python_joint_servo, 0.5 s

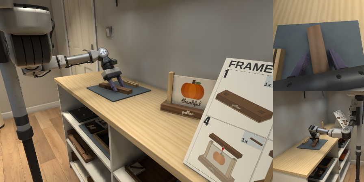R joints -112 72 86 100 76 82 67, 565 345 24, 34 -46 -82, -80 -60 0, 56. Torso joints 669. Base. Camera 395 -586 327, 27 91 -32, 96 -28 0
arm.servo_j([-1.948, 1.251, 1.510, 1.739, 1.319, 1.434, 1.175])
arm.gripper.move(0.056)
torso.move(0.669)
base.move(0.000, 0.000, 0.000)

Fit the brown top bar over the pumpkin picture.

arm.servo_j([-1.948, 1.251, 1.510, 1.740, 1.319, 1.434, 1.174])
arm.gripper.move(0.028)
